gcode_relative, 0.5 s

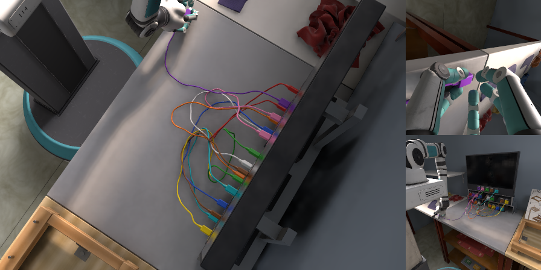R 345 322 28, 12 70 -71, 67 47 57, 27, tips 0 -26 146, 19 -6 146, 12 16 146, -11 16 146, -27 -6 147. Base. Camera 748 -245 1274, -11 19 -98, 85 53 1

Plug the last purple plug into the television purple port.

G91 G1 X0.0 Y0.0 Z0.0 A0.0 B0.0 C0.0 S0.0
M100 (thumb) 0.0 7.7 -3.8
M100 (index) -10.0 3.5 -4.8
M100 (middle) -5.6 -8.4 -4.7
M100 (ring) 6.2 -7.4 -4.2
M100 (little) 9.2 3.2 -5.0
